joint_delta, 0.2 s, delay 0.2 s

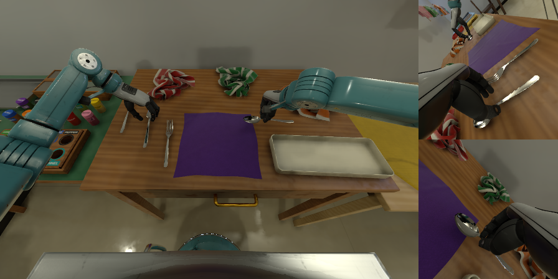R joints 92 51 -92 114 -132 68 -112, 545 -197 887, 0 0 -100, 100 8 0, 1, tips 15 38 124, 21 54 125, 5 53 125. L joints 63 34 -36 71 85 -91 -66, 561 235 867, -1 -1 -100, -4 100 0, 28, tips 15 -25 124, 21 -68 125, 4 -68 125. Torso joints 248. Base. Head 0 55. Camera 165 0 1291, 57 0 -82, 0 -100 0

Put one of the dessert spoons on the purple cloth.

R489374504493465591604499t501518493i499489495m500493497 L498500499497501499492501t500500500i500500500m500500500
